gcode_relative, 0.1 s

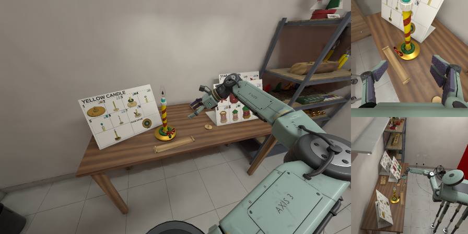R 790 -91 983, 18 68 -71, 97 -26 0, 100. Base. Camera 243 0 1344, 81 0 -59, 0 -100 0

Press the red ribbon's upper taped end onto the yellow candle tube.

M2
